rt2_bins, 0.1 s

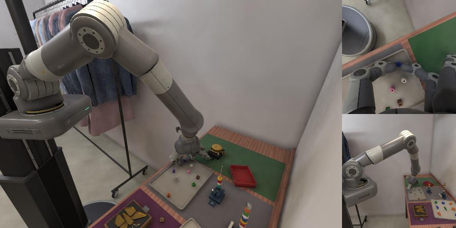R 616 74 892, -5 27 -96, 91 42 7, 9, tips 0 -18 158, 30 120 162, 0 14 160, -30 117 163. Base. Camera 588 -534 1431, -6 90 -42, 100 6 0

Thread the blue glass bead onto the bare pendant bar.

0 128 128 129 128 128 128 255 128 128 128 128 128 128 128 128 128 128 128 128 128 128 128
